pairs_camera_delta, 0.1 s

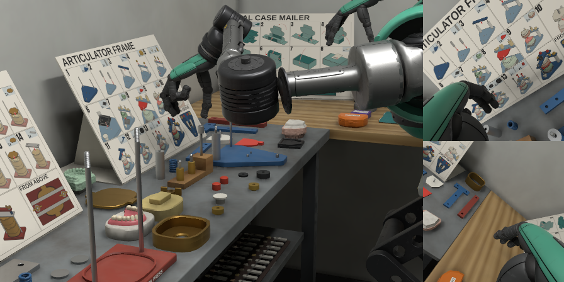R 377 -268 1870, 1 96 27, -93 -9 37, 96, tips 15 -12 123, 21 106 124, 4 106 125, -13 107 122, -28 104 102. L -49 -66 1511, 0 96 28, 93 10 -35, 53, tips 15 -13 124, 24 -80 125, 7 -81 125, -10 -40 66, -21 -39 60. Base. Camera 479, -1 -96 -27

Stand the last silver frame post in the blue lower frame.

R: position x=+0 y=+0 z=+0 | L: position x=-37 y=+21 z=-22 rotation rx=-0.5 ry=-0.8 rz=-0.8 thumb thumb_x=+0 thumb_y=+0 thumb_z=+0 index index_x=+0 index_y=+0 index_z=+0 middle middle_x=+0 middle_y=+0 middle_z=+0 ring ring_x=+0 ring_y=+0 ring_z=+0 little little_x=+0 little_y=+0 little_z=+0
